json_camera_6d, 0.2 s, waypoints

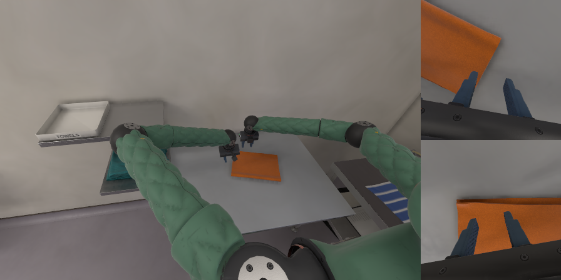R 238 34 1264, 2 63 78, 100 -9 5, 44. L 118 117 1156, 14 61 78, -99 14 6, 44. Base. Camera 966, 2 -74 -67
{"right": {"position": [0.238, 0.034, 1.264], "rotation": [-0.096, -0.774, 0.626, 0.995, -0.085, 0.048], "gripper": 0.044}, "left": {"position": [0.118, 0.117, 1.156], "rotation": [0.075, 0.776, -0.627, -0.988, 0.143, 0.059], "gripper": 0.044}, "base": [0.000, 0.000, 0.000]}

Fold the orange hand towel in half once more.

{"right": {"position": [0.201, 0.035, 1.269], "rotation": [0.028, -0.782, 0.623, 0.998, -0.017, -0.067], "gripper": 0.044}, "left": {"position": [0.127, 0.130, 1.156], "rotation": [-0.038, 0.795, -0.605, -0.992, 0.045, 0.121], "gripper": 0.044}, "base": [0.000, 0.000, 0.000]}
